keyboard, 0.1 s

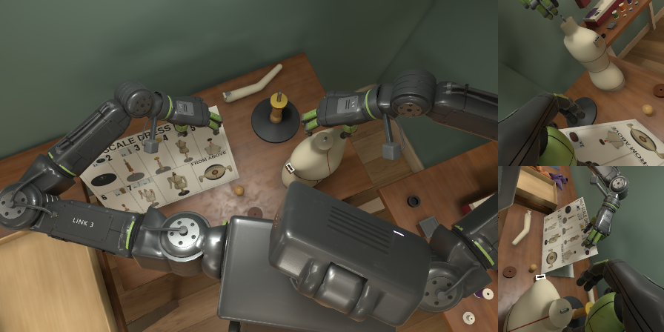R 168 728 272, 0 100 0, -98 0 18, 62, tips 15 8 125, 24 85 125, 6 85 125, -10 40 66, -21 39 59. L -142 839 317, 0 100 0, -99 0 -15, 66, tips 15 -6 125, 24 -88 126, 6 -87 125, -10 -40 66, -22 -39 60. Base. Camera 1109, -1 97 26, 100 1 0

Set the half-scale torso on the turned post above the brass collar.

R> f12 s1 x1 L> d19 f13 s2 e1 x1
